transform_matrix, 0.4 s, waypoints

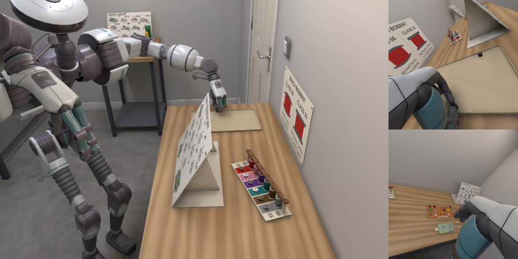R 637 -291 1269, 0 0 -100, 100 0 0, 119, tips 21 -14 152, 30 130 154, 6 130 155. L 344 681 814, 6 -2 -100, -92 39 -6, 0, tips 24 -42 133, 27 -72 135, 9 -54 88. Base. Camera 1231 -547 1643, -56 64 -53, 77 64 -4
right matrix: 0.000 1.000 0.002 0.637 1.000 0.000 0.004 -0.291 0.004 0.002 -1.000 1.269; gripper: 0.119; thumb: 0.021 -0.014 0.152; index: 0.030 0.130 0.154; middle: 0.006 0.130 0.155
left matrix: -0.394 -0.917 0.055 0.344 -0.919 0.394 -0.024 0.681 0.000 -0.060 -0.998 0.814; gripper: 0.000; thumb: 0.024 -0.042 0.133; index: 0.027 -0.072 0.135; middle: 0.009 -0.054 0.088
base: 0.000 0.000 0.000

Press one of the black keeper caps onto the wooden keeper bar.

right matrix: 0.000 1.000 0.001 0.637 1.000 0.000 0.000 -0.291 0.000 0.001 -1.000 1.269
left matrix: -0.394 -0.918 0.052 0.378 -0.919 0.393 -0.027 0.658 0.005 -0.058 -0.998 0.848; thumb: 0.025 -0.046 0.132; index: 0.027 -0.067 0.134; middle: 0.009 -0.054 0.083
